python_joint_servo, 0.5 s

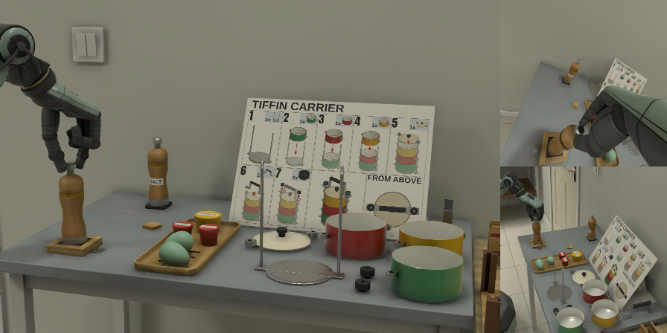R joints 32 -1 133 1 -95 -1, 457 -210 178, 0 0 -100, 86 -51 0, 10, tips 19 35 149, 21 74 150, 8 54 84, -14 51 75. Torso joints 722. Camera -801 -901 489, 94 25 -22, 26 -97 1
arm.servo_j([0.562, -0.025, 2.326, 0.020, -1.651, -0.024])
arm.gripper.move(0.010)
arm.move_thumb(0.019, 0.035, 0.149)
arm.move_index(0.021, 0.074, 0.150)
arm.move_middle(0.008, 0.054, 0.084)
arm.move_ring(-0.014, 0.051, 0.075)
torso.move(0.722)

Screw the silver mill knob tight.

arm.servo_j([0.561, -0.025, 2.325, 0.019, -1.652, -0.022])
arm.gripper.move(0.001)
arm.move_thumb(0.003, 0.042, 0.149)
arm.move_index(0.037, 0.068, 0.150)
arm.move_middle(0.008, 0.054, 0.083)
